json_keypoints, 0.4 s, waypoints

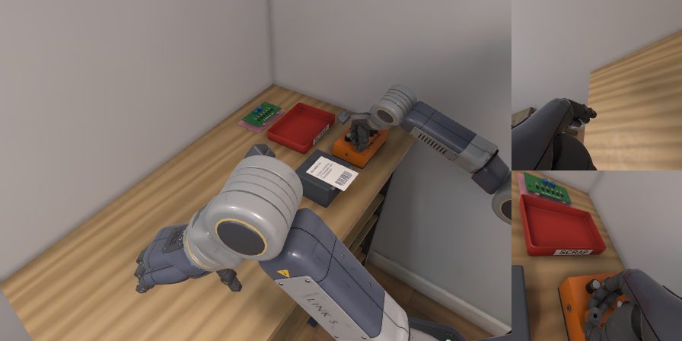R 336 -410 72, -1 1 -100, 35 -94 -1, 16, tips 16 32 123, 24 64 125, 6 64 124, -10 40 63, -21 39 57. L 552 154 277, 0 0 -100, -100 0 0, 96, tips 15 12 123, 21 -106 124, 4 -106 125, -13 -107 122, -28 -104 102. Base. Camera 375 325 697, 26 -66 -71, -96 -28 -9
{"right": {"points": [337.7, -411.1, 192.4, 330.1, -392.8, 72.7, 342.9, -426.9, 72.2], "thumb": [16.2, 32.4, 123.1], "index": [23.6, 63.9, 124.9], "middle": [5.7, 63.7, 124.5], "ring": [-9.7, 40.0, 62.8], "little": [-20.8, 39.0, 56.8]}, "left": {"points": [552.4, 154.4, 396.9, 494.2, 154.5, 277.0, 610.2, 154.5, 276.8], "thumb": [15.0, 12.0, 123.1], "index": [21.1, -105.7, 124.2], "middle": [4.0, -106.2, 125.3], "ring": [-12.6, -106.9, 121.5], "little": [-28.2, -104.4, 102.2]}, "base": [0.0, 0.0, 0.000]}

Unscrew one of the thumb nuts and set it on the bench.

{"right": {"points": [337.1, -411.7, 193.9, 326.8, -405.9, 74.0, 346.0, -415.5, 73.8], "thumb": [16.1, 44.7, 118.8], "index": [22.5, 56.4, 122.6], "middle": [6.0, 56.8, 121.7], "ring": [-9.7, 40.0, 59.4], "little": [-20.6, 39.2, 54.2]}, "left": {"points": [553.1, 154.5, 396.5, 495.0, 154.5, 276.5, 611.0, 154.5, 276.4]}, "base": [-0.2, 0.0, 0.000]}
